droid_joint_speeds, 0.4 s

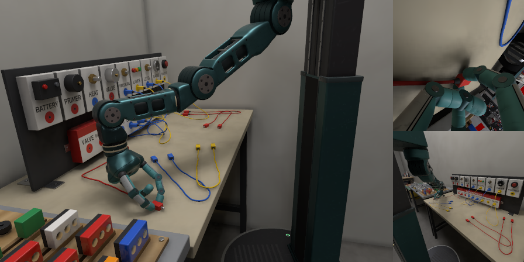R joints -34 54 34 5 -90 -113, 444 377 8, -59 38 -71, -60 38 71, 23, tips 0 27 114, 14 8 151, -14 8 151. Torso joints 604. Base. Camera 312 963 372, 3 -95 -30, -100 -1 -5

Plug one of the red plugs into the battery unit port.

[0.00, 0.00, 0.00, 0.00, 0.00, 0.00, 0.95, 0.000, 0.000, 0.000, 0.001, -0.001, -0.004, 0.001, -0.001, -0.004, 0.000, 0.000, 0.000, 0.000]
